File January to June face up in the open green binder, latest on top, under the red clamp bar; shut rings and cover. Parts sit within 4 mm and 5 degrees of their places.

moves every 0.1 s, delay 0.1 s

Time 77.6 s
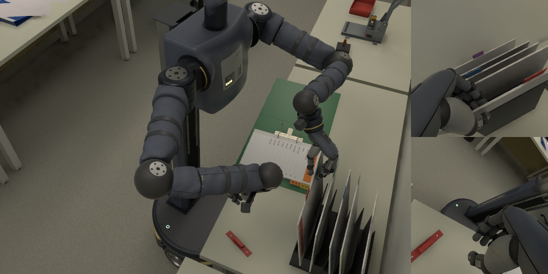C547 R529763424521598504419515557017t515531624i521563625m504563625r487563622l473565609e469690392 L583740435479594473413495550007t515463624i521442626m504442626r488442621l472440609e615709528

Lt500496500i500500499r500499500
Lt500496500r500499500l500505500
Lt500498500i500502500r500501500l500502500
Lt501491497i499508498m500504499r500501500
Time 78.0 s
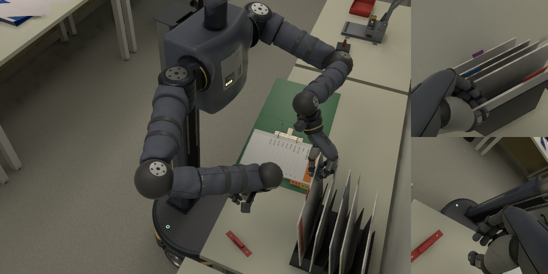C547 R529763424521598504419515557017t515531624i521563625m504563625r487563622l473565609e469690392 L583741435479594473413495550004t515459624i521441626m504440625r488441622l472445609e615709528

Lt502478489i499515494m500507497r500503499l501501500
Lt504467480i499521490m501510495r501505498
Lt504468481l501502499
Li497520491m500510496l500502499
L497498500m500509497
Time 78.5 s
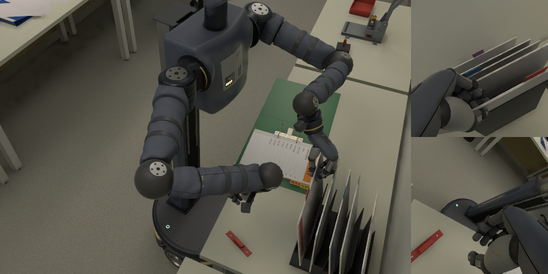C547 R529763424521598504419515557017t515531624i521563625m504563625r487563622l473565609e469690392 L584742435479594473413495549000t516457623i528444625m505442624r488443621l473446609e615709528

L496494501499502499500i490519491m500508497
L494488502499504497500
L493476503497505495500
L492464504496507493500t505468482i496521490l502501500
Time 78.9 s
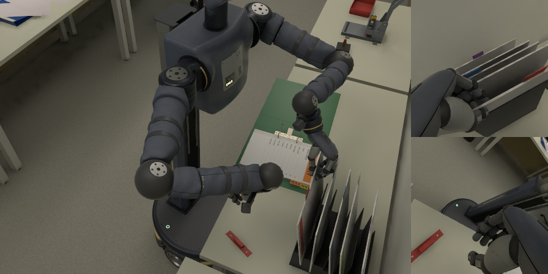C547 R529763424521598504419515557017t515531624i521563625m504563625r487563622l473565609e469690392 L583740435481594473414497551000t516457623i524443625m504443625r488443621l472447609e616708528

L492452505496507492500l501500500
L491443505496505492500e502465493
L492438504497502494500e500462491
R499500500e501496499 L493436503498501496500e498460491
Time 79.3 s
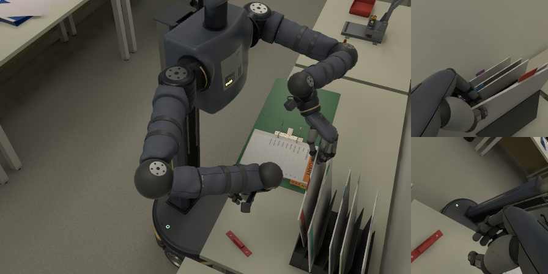C547 R529763424521598504419515557017t515531624i521563625m504563625r487563622l473565609e469690393 L580721437489594469419510558000t515456623i517442625m504444624r488446620l474447608e617698526

Re501496500 L495434502498500497500e497449496
L498434502e495440501
L500436504500500499500e493442506
L502440505500501499500e492449510
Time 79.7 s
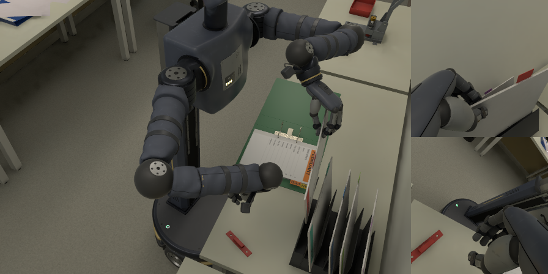C547 R529763424521598504419515557017t515531624i521563625m504563625r487563622l473565609e469689392 L579694438494594466420515558000t516456623i517442625m504444624r488446620l473447608e615677525

L508452512503503497500t504471483r500501500e496458518
L516466522506505495500e502472524
L525483533509508494500e510489531
L532498542512510493500t503472484i503524490r500502499e516501537
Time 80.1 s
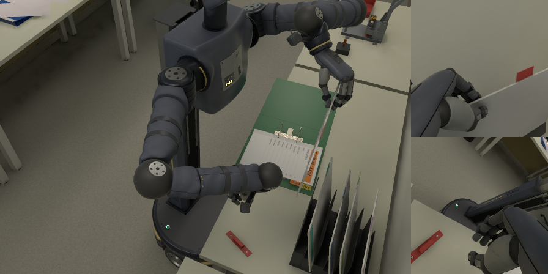C547 R529763424521598504419515557017t515531624i521563625m504563625r487563622l473565609e469689392 L582674443497596471423516562000t516454622i517442625m504444624r488447620l473447608e614659531

L535509548513512493500e518509543
R501500501 L535514549514513493500e518513546
R503497504500501501500 L534518549513515493500e516518548
R507493508500503501500 L532521548512517493500t501472484e513521550
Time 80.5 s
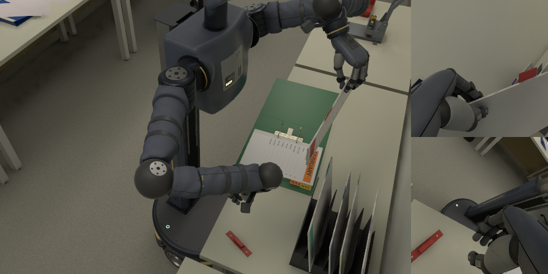C547 R529763424521598504419515557017t515531624i521563625m504563625r487563622l473565609e469689392 L597676463504599489436511576000t517455622i520441626m504444624r488447620l473447608e621662549

R514487517500505503500 L529528546510519493500e510527553
R522481525501508505500 L526534543506521494500e506534555
R529475533501511507500 L519542539502523498500t500473485e502544557
R533471538501513508500 L512549534498523502500
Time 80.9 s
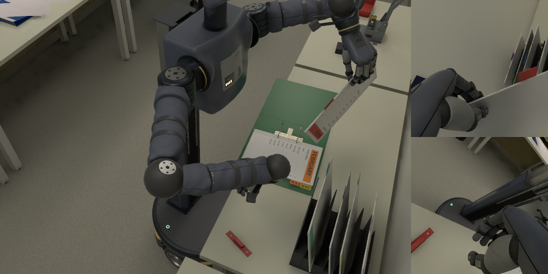C547 R535758431517599503423511563017t515531624i521563625m504563625r487563622l473565609e477688392 L609688482513599500461505592000t517455622i520441626m504444624r488447620l473447608e626673572

R535468540501514509500 L505555529495520507500
R534468540501515510500 L499557525493517513500
R534468540500515510500e548483513 L494558523492514518500
R534469540500515509500 L492557521491510522500
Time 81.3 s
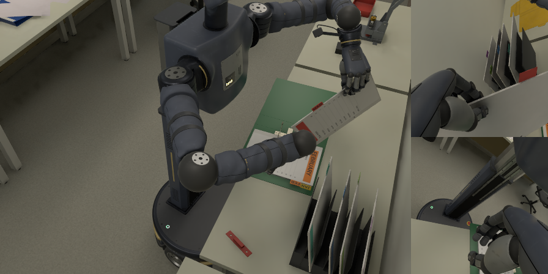C547 R549745447504600502437501578017t515531624i521563625m504563625r487563622l473565609e498684394 L612711495502600492489509599000t517455623i520442626m504444624r488447620l473447608e621692597

R534471542500515509500 L492551517491507522500t499473485r500503499
R534473543500515509500 L493542513492505520500
R534478544501514509500 L494530508494503515500
R533481546501512508500 L496518505496501509500
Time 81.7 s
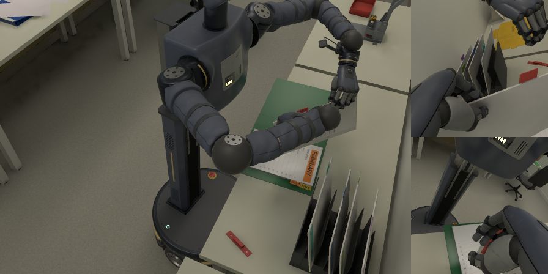C547 R563732465490599502456494590017t515531624i521563625m504563625r487563622l473565609e517677402 L608733502470594481497519598000t517455623i520442626m504444624r488447620l473447608e612701613

R532486548501510507500 L497508502498500504500
R531490549501508507500
R528494545501506506500 Lt498473485r501503498
R523497539501505504500
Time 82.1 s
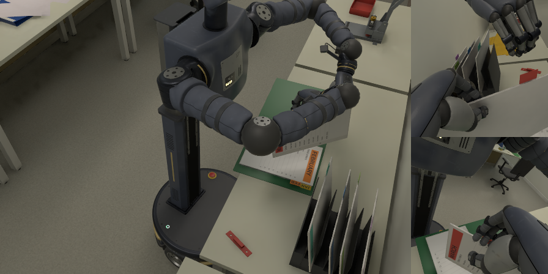C547 R577725486478597506471488595017t515531624i521563625m504563625r487563622l473565609e535675415 L606738504462590478496522597000t517455623i520442626m504444624r488447620l473447608e610702615

R516498528501503503500
R509499517501502502500
R504500507
L499499499500500501500
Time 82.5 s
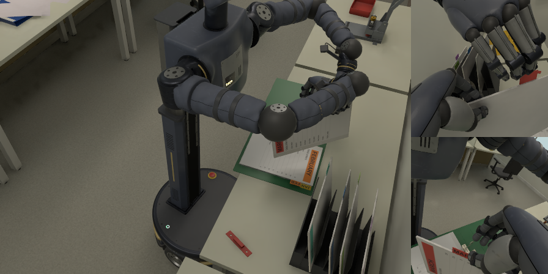C547 R585724499473596508477485596017t515531624i521563625m504563625r487563622l473565609e545676425 L606738504462590478496522597000t517455623i520442626m504444624r488447620l473447608e610702615

hold
Lt497474485m500506497r500502499
hold
R499504500501500498500
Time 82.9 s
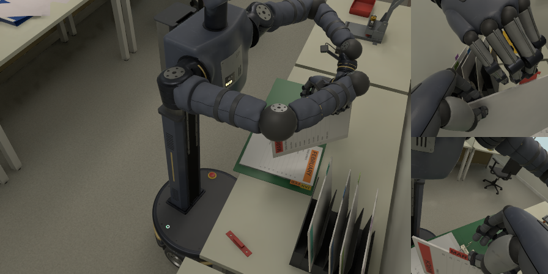C547 R585724499473596509477485596017t515531624i521563625m504563625r487563622l473565609e545676425 L606738503462590478496522597000t517455623i520442626m504444624r488447620l473447608e610703615

R499508499502500496500
R498514497504500493500
R498519496505500491500
R498522496505500491500
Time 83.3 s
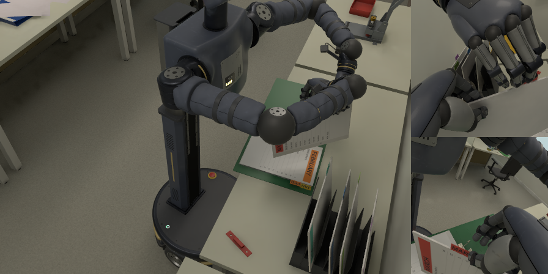C547 R585727499477597510477484596017t515531624i521563625m504563625r487563622l473565609e543678423 L606738504462590478496522597000t516455623i520442626m504444624r488446620l473447608e610703615

R499522497504500492500
R500520500503500495500
R502517501t500503500i500498500m500497500r500496500l500497500 Lt496474486i499523489r500503499
R503514501t500505500i500496500m500496500r500494500l500495500
